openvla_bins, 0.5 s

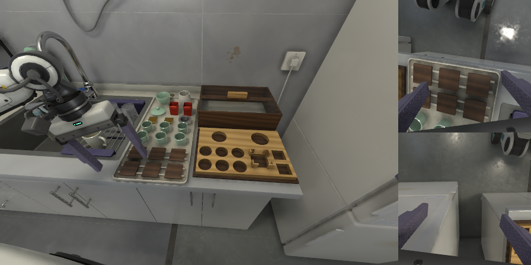R 472 101 285, 0 72 69, -97 -16 17, 128. L -226 77 440, 24 73 64, -96 29 2, 128. Base. Camera 1270, 0 -72 -69

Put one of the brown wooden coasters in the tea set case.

128 128 128 128 128 128 255 161 131 145 132 135 164 255 128 128 128
